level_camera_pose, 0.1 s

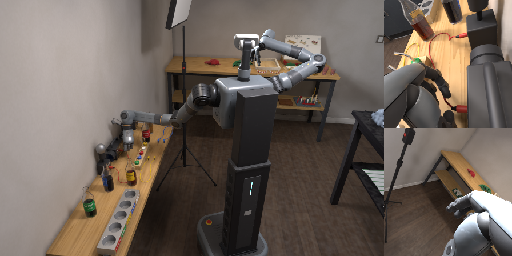R 446 566 1971, 0 100 0, -29 0 96, 96, tips 17 -13 122, 29 106 123, 6 107 125, -18 107 121. L -431 1031 1562, -23 96 14, -37 -22 90, 10, tips 17 -28 108, 26 -65 109, 6 -44 75, -13 -41 67. Base. Camera 1084, 0 49 87, 100 -1 0
R611642743500600500471500596096t500500500i500500500m500500500r500500500 L392758641477596514463478590010t500500500i500500500m500500500r500500500 B500500500

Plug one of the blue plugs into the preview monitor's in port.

L394749640477596514463478590010
